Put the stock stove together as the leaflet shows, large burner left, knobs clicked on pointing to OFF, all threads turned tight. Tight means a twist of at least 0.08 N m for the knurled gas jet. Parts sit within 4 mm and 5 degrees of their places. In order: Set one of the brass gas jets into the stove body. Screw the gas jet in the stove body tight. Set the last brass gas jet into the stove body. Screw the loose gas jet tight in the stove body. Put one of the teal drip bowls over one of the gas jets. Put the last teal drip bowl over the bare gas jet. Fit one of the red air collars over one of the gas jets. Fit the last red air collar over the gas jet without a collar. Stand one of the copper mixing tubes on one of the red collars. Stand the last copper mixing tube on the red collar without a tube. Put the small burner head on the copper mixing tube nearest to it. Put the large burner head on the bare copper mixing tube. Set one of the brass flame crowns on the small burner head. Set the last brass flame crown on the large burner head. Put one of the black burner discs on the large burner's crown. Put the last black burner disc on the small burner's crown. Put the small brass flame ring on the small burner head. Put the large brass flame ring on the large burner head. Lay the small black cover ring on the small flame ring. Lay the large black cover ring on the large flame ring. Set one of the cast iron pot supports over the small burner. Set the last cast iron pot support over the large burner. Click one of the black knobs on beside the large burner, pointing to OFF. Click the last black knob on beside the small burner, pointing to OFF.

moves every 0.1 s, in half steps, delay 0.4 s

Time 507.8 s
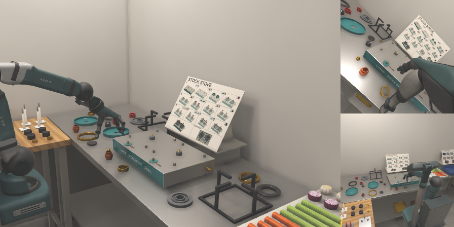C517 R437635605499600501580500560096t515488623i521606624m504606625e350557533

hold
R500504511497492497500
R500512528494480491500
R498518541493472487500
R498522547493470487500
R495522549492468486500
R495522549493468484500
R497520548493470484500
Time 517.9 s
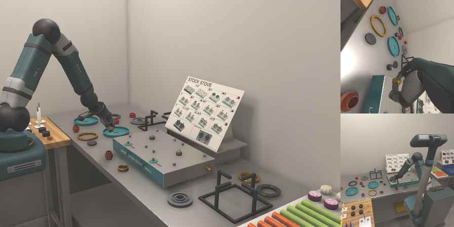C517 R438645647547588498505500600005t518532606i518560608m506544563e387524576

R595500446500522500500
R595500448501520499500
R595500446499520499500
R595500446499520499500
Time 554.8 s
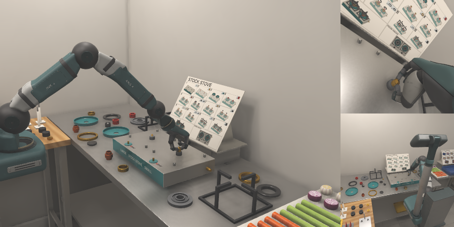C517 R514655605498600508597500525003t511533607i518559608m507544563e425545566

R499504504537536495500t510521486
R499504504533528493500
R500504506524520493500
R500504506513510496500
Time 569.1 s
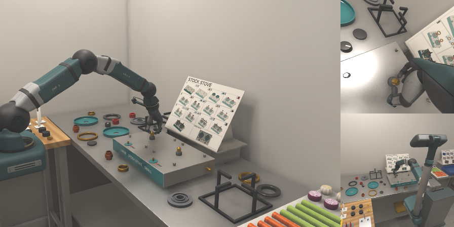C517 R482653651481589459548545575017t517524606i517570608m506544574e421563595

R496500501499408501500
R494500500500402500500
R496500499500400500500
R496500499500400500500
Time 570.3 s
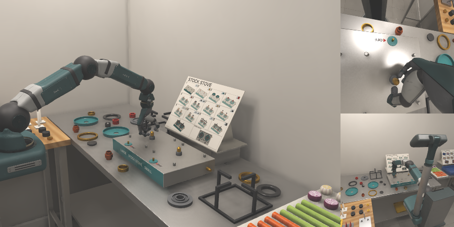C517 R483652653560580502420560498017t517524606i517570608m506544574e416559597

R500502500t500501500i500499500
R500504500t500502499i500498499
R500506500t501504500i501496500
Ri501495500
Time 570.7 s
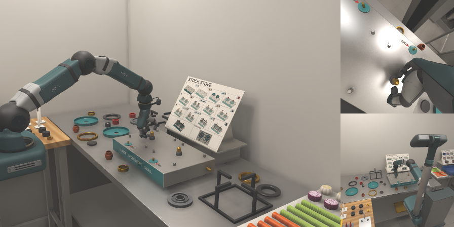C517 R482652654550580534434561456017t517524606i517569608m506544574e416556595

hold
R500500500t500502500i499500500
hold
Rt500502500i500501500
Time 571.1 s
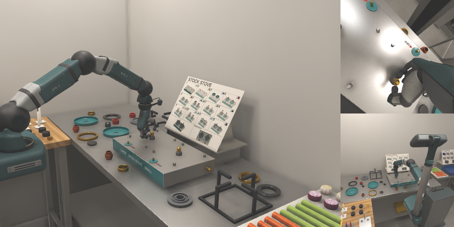C517 R482653654549580534435560454012t517527606i518566607m506544574e416557595

Rt500503500
hold
Rt500501500
Ri500497499
Rt500502498i500495498m500500497
Rt501504498i501494498
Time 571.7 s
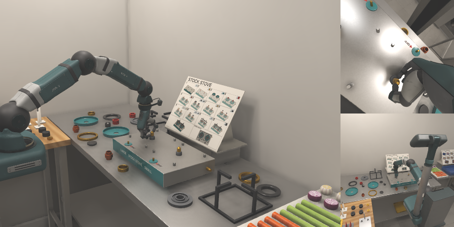C517 R482653654550580534434560455008t518531606i518565608m506544574e416557595

Rm500500497
Rm500500497
Rm500500497
Rt500505498m500500497
Rm500500497
Rt500506497i501493497m500500497
Rt501509496i502491496m500500497
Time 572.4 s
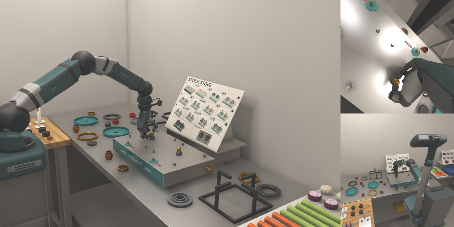C517 R482653654549580534434560454008t518532606i518565607m506544570e416557595

R503500500500504500500i502490496m500500497
R501500501500528500500m500501498
R501500501500556500500i501490496m500501498
R503500503500582500500m500501499
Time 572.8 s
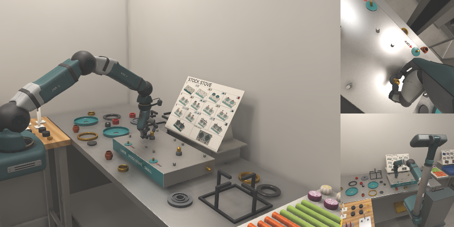C517 R482653654549580534434560454007t518532606i518565607m506544566e416557595

R504500504500602500500
R504500504501610499500
R506500503501612499500
R506500503500612500500
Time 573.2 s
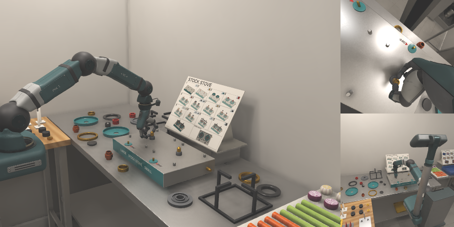C517 R482653654557580518424560475008t517532606i518565608m506545563e416559597

R507500501500612500500
R507500499501612499500
R507500499501612499500
R506500497500612500500
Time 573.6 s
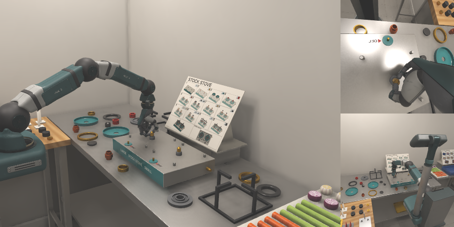C517 R483653653553580471430560539008t518532606i518565608m506545563e419568600

R507500496500612500500
R506500494500612500500
R503500494500612500500
R503500494500612500500
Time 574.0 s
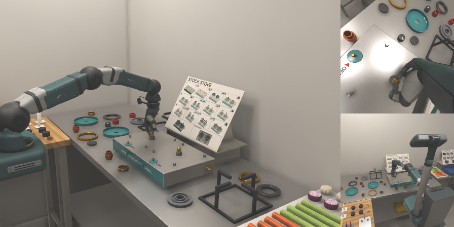C517 R482653652514580441482560578007t518532606i518564608m506545563e422576600

R501500493500612500500
R500500494500610500500
R499500493500610500500
R497500494500610500500
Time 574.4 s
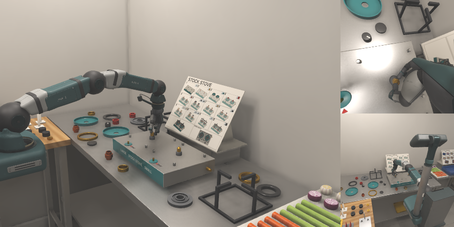C517 R482653651465580451546560565007t518532606i518564608m506545563e425576598

R497500494500610500500
R496500496500612500500
R494500497500610500500
R494500500500610500500
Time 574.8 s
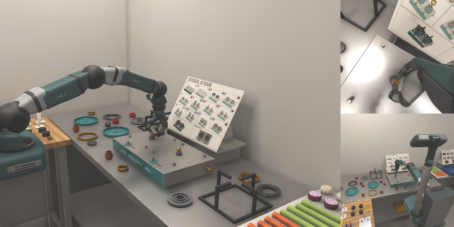C517 R481653652440580493579560509007t518532607i518564607m506545563e424567594

R494500500499610501500
R496500501499610501500
R494500503500610500500
R496500504500612500500
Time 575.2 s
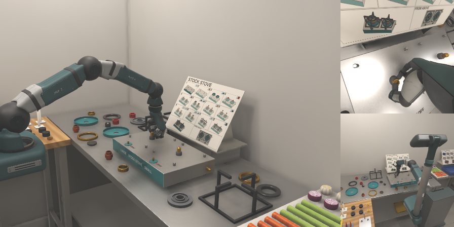C517 R480653653455580540560560448007t518532607i518564607m506545563e421559592

R497500506500608500500
R497500506500592500500
R500500506500570500500t500508496i501494497
R501498504500538500500t500503499i500498499
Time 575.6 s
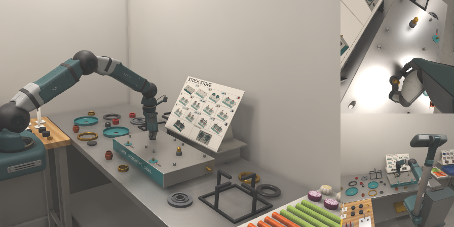C517 R481653654500580560501560420007t518532607i518564607m506545563e417555592

R501496501500512500500t500499500i500501500
R501494501500502500500t500496500i500503500
R501492501500496500500t500495501i500503500
R501494499500472500500t500496500
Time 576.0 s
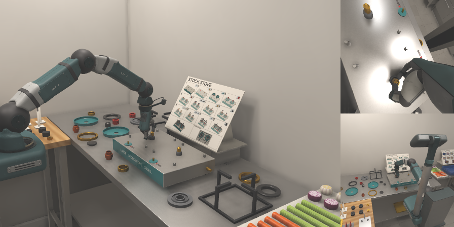C517 R482653654535580550455560435007t518532607i518564607m506545563e416555594

R503498497500444500500t500497500m500499505
R503500497500416500500m500498507
R504500496500398500500m500499508
R504500496500392500500m500500506
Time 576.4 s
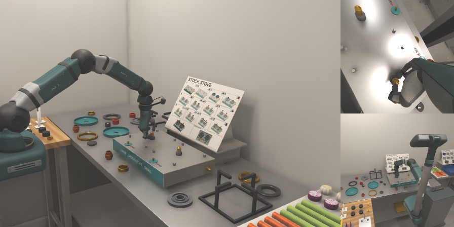C517 R482652654534580550455560434013t517528607i518567607m506545563e416555593

R504500499500390500500m500500504
R506500500500390500500m500500503
R506500500500390500500
R504500501500388500500
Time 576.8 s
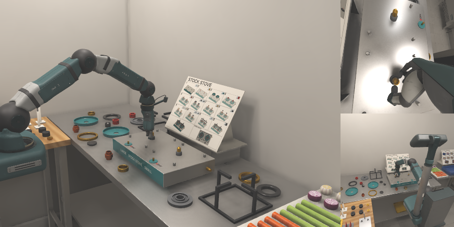C517 R481652654496580560505560420014t518526607i518568607m506543570e418555592

R503500503501388499500
R504500504501390499500
R504500504500390500500
R501500504500390500500
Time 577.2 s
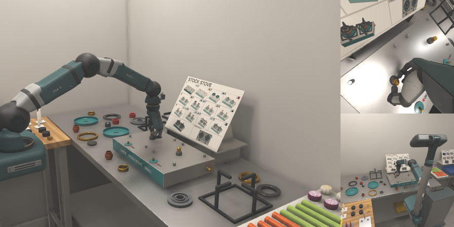C517 R480652653452580537562560450014t518526607i518568607m506543574e422561592

R500500506500390500500
R499500504500390500500
R499500504500388500500
R499500504500390500500
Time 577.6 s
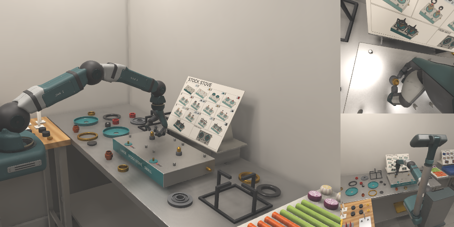C517 R481652652441580490579560514014t518526607i518568607m506543574e424570595

R496500504500390500500
R494500503500390500500
R496498501500390500500
R494500500500390500500
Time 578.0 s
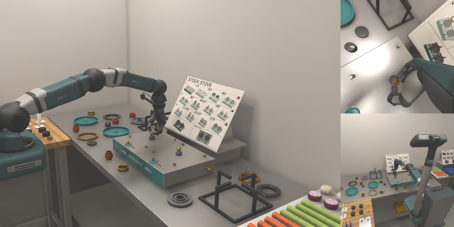C517 R482652652468580449542560568014t518526607i518568607m506543574e424576598

R494500500500390500500
R496498499500390500500
R496498499500390500500
R494500497499388501500
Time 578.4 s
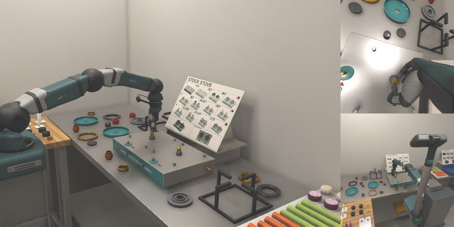C517 R483652652517580442478560577014t518526607i518568607m506543574e421573600

R496500496499388501500
R497500494500390500500
R500500494500394500500
R499498496500408500500
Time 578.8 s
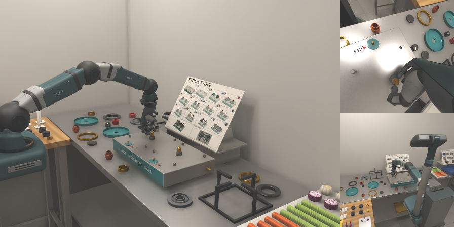C517 R483652653554580474429560535014t518526607i518568607m506543574e418564599

R500500497500428500500t500505500i500495501
R500506500500460500500
R500510500i500495500
Ri500501500
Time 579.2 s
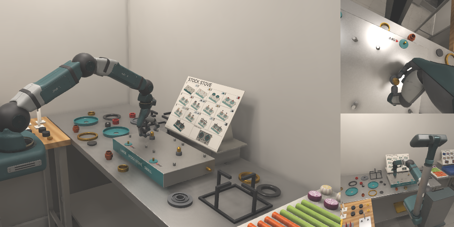C517 R483652654557580521425560472014t518526607i518568607m506543574e416557596

Rt500501500
Rt500499499i500498500
Rt500500499i501495499m500500498
R500500500500500500500i501494499m500500497
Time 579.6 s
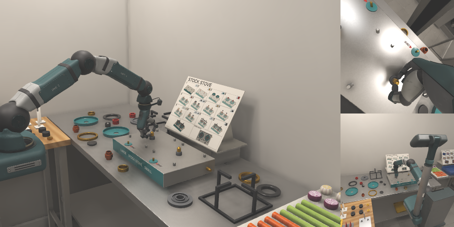C517 R482653654549580535435560454008t518531607i518563608m506543574e416556595

Rt500502499
R504500501500504500500m500500498
R503498503500528500500m500500498
R504498504500556500500
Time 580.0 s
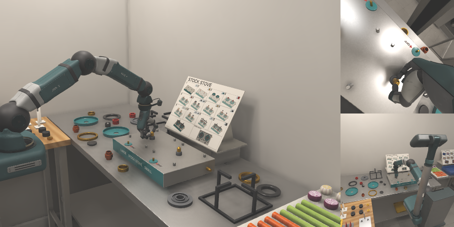C517 R482653654549580534434560454008t517530606i518564608m506543573e416557595

R504500507501584499500
R504500507501604499500
R506500506500610500500
R507500504500612500500
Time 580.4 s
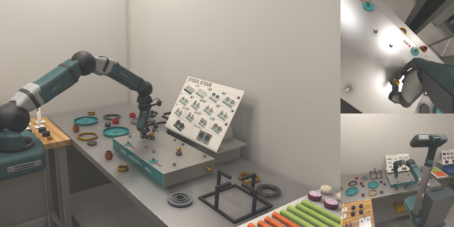C517 R482653654554580527428560464008t517530606i518564608m506543570e416558596

R508500503501614499500
R508500503501612499500
R508500500500612500500t501501499
R510500499500612500500
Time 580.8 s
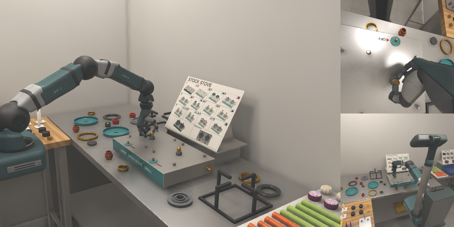C517 R482653653557580482423560523008t517530606i518564608m506543570e418565599

R509502497500614500500
R507500496501614499500
R506500494501612499500
R504500493500612500500
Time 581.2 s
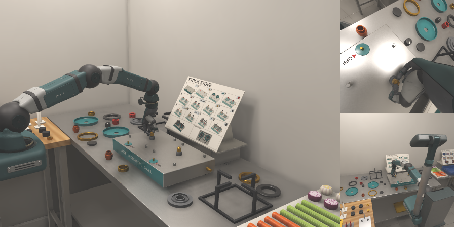C517 R482653652526580445466560572008t518530606i518563608m506543570e422575601

R503500492500612500500
R501500493500612500500
R500500492500612500500
R499502493500612500500
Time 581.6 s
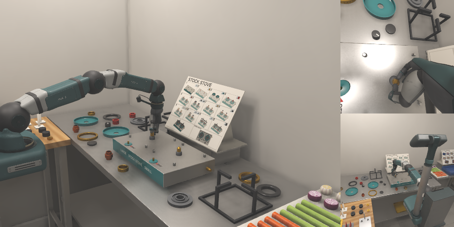C517 R482653652477580445531560574008t518530606i518563608m506543570e424577599

R496502493500612500500i501495498
R494500494500612500500t500502499m500500499
R493500496500612500500
R494500497500612500500
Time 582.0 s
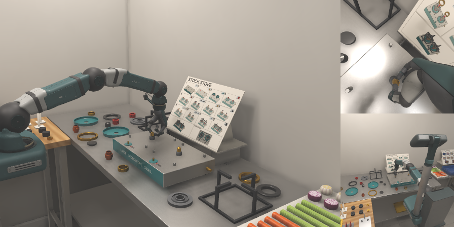C517 R481653652443580480575560526008t518530606i518563608m506543570e425570595

R493500499500612500500t500503498i500494497m500501498
R493500501500612500500t501505498i501493497
R493500501499612501500
R493500504499610501500i501492497m500500499
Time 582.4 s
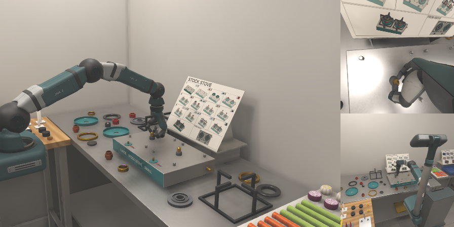C517 R481654652448580529570560461008t518530606i518563608m506543569e422561592

R494502506500610500500t501506498
R496502507500608500500
R497500508500594500500t501507497i501491496m500500499
R499500507500572500500t501505498i501493497
